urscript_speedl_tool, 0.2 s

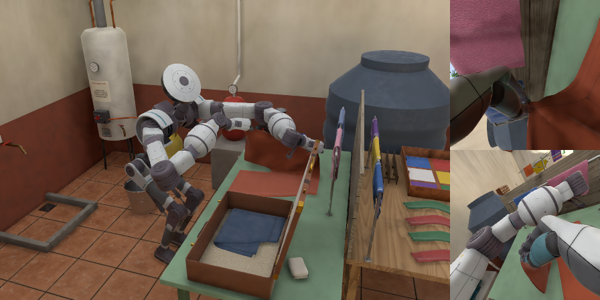R 109 827 2011, 28 50 82, 95 1 -32, 0, tips 19 49 153, 31 61 154, 4 64 156. L 501 927 1882, 34 50 80, -92 0 39, 0, tips 21 -45 154, 30 -63 155, 5 -58 153. Base. Camera 1114, -1 44 90, 100 2 0

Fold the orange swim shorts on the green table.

speedl(in_tool([-0.097, -0.004, -0.027, 0.00, 0.00, 0.00]), a=5) # right
rq_move(255) # right
set_thumb([0.000, 0.000, 0.000]) # right
set_index([0.000, 0.000, 0.000]) # right
set_middle([0.000, 0.000, 0.000]) # right
speedl(in_tool([0.059, -0.004, -0.017, 0.00, 0.00, 0.00]), a=5) # left
rq_move(255) # left
set_thumb([0.000, 0.000, 0.000]) # left
set_index([0.000, 0.000, 0.000]) # left
set_middle([0.000, 0.000, 0.000]) # left
set_base([0.000, 0.000, 0.00])
